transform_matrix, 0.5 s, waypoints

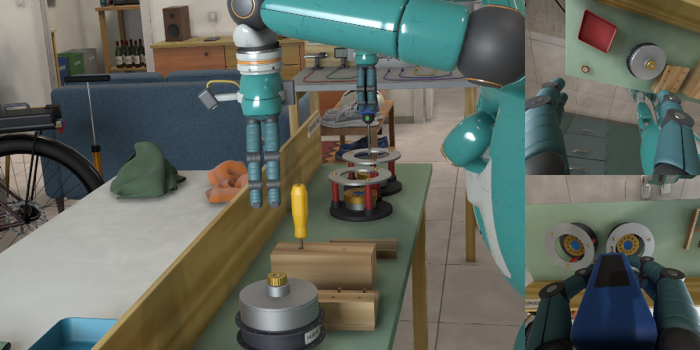R 305 -514 255, 0 1 -100, 15 99 1, 35, tips 0 -26 144, 12 26 146, -12 26 146. L 477 402 331, -1 0 -100, 0 -100 0, 126, tips 0 75 145, 12 -74 147, -12 -74 147. Base. Camera 385 1495 637, 9 -96 -26, -100 -7 -7
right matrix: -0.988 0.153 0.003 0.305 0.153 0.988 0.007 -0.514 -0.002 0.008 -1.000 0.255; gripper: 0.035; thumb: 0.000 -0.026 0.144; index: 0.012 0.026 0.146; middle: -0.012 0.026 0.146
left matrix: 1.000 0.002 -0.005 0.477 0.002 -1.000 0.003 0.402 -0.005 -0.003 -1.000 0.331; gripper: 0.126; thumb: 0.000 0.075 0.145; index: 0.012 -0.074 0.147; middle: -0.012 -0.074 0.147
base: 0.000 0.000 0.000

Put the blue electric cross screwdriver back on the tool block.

right matrix: -0.987 0.162 0.003 0.335 0.162 0.987 0.006 -0.315 -0.002 0.006 -1.000 0.252; gripper: 0.020; thumb: 0.000 0.005 0.131; index: 0.012 0.000 0.137; middle: -0.012 0.001 0.138
left matrix: 1.000 0.002 -0.006 0.477 0.002 -1.000 0.002 0.402 -0.006 -0.002 -1.000 0.330
